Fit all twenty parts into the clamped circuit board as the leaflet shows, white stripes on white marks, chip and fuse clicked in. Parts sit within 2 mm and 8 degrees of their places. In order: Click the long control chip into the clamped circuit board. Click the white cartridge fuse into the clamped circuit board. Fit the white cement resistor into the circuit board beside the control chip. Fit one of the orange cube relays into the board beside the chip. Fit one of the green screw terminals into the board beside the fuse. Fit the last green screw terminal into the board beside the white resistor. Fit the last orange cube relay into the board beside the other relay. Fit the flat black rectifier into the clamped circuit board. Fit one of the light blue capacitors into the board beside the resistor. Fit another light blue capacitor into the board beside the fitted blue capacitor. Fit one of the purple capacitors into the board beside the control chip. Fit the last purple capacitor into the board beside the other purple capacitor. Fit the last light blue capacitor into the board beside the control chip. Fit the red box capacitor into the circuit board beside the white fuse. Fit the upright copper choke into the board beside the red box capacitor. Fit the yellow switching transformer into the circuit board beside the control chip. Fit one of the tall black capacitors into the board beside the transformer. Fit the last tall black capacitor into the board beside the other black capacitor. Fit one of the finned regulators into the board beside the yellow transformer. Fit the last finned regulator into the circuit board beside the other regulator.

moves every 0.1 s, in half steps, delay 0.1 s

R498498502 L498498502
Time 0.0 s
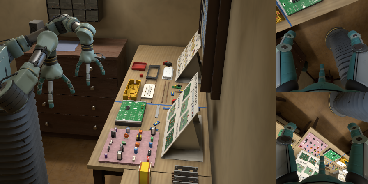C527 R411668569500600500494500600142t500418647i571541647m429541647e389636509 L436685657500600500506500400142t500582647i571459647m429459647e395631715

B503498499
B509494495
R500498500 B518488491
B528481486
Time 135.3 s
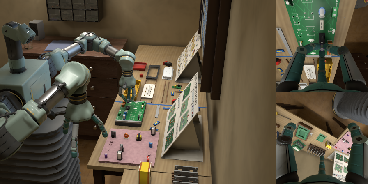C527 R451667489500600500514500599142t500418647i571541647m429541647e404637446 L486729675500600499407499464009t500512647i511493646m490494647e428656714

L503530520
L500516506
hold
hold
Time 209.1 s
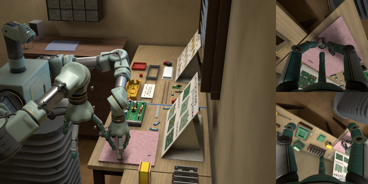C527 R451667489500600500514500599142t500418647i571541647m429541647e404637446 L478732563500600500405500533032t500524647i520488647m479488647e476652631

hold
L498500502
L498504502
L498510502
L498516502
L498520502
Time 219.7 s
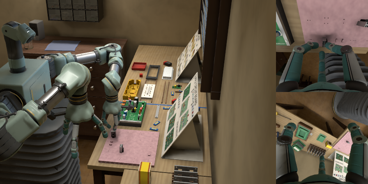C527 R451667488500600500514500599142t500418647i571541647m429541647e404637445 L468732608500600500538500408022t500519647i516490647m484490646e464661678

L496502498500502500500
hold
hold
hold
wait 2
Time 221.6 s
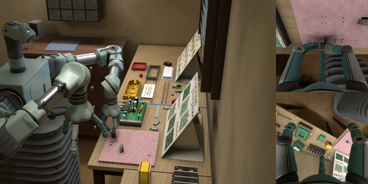C527 R451667489500600500514500599142t500418647i571541647m429541647e404637445 L467736608500600500537500407022t500519646i516490647m484490646e465664677

L500510500
L500504500
hold
hold
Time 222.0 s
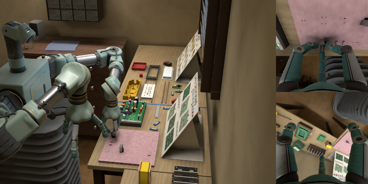C527 R451667489500600500514500599142t500418647i571541647m429541647e404637445 L467738608500600500537500407022t500519646i516490647m484490646e465665676

Lt500496500i497502500m503502500
Lt500495500i496503500m504502500
Lt500495500i496503500m504502500
Lt500495500i496503500m504502500
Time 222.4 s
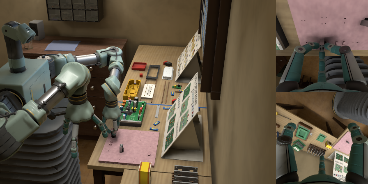C527 R451667489500600500514500599142t500418647i571541647m429541647e404637445 L467738608500600500537500407015t500515647i514492647m486492647e466665676

Lt500499500i499500500m501500500
Lt500497498i495503497m504503497
Lt500497498m505503497
Lt500495498i494504497m506504498
Lm504502499
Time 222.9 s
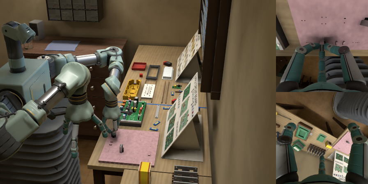C527 R451667489500600500514500599142t500418647i571541647m429541647e404637445 L467738608500600500537500407012t500514647i512493646m488493646e466665676

Lt500495498
Lt500495498i495504497
L498498502i495505497m504502498
hold
L498492502
L498482502
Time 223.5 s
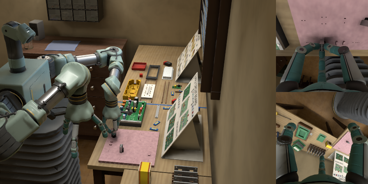C527 R451667489500600500514500599142t500418647i571541647m429541647e404637445 L467738608500600500537500407011t500514647i512493646m489493646e465665676

L500458506500490500500
L505430514500474498500
L514418527500446498500
L520424541500418498500
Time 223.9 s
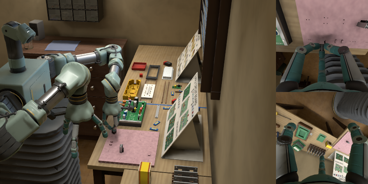C527 R451667489500600500514500599142t500418647i571541647m429541647e404637445 L468729609501600500548500412011t500514647i512493646m489493646e464660679

L527448553500394498500e471486548
L529470558500382498500e469496548
L531488562500376498500
L533496562502374498500
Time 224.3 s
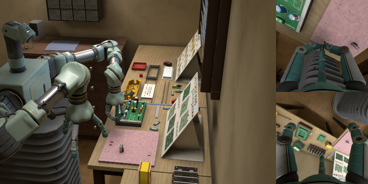C527 R451667489500600500514500599142t500418647i571541647m429541647e404637445 L473723617501600500586499449011t500514647i512493646m489493646e460659685

L533498562502374500500
L533498560502374500500t500494497i495506497m503502498
L531498560502374500500
L531498562504374500500
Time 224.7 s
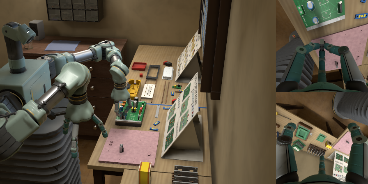C527 R451667489500600500514500599142t500418647i571541647m429541647e404637446 L478723627501600502599499517011t500514647i512493646m489493646e456661691

L533498562504374500500
L533498560504374500500
L533498560502374500500
L531498560502374500500
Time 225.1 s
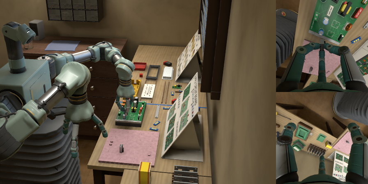C527 R451667489500600500514500599142t500418647i571541647m429541647e404637446 L485723638498600504557498582011t500514647i512493646m489493646e451665697

L533500562502374500500
L531506562502376502500
L529518555502388502500
L522536545502408502500m502502499
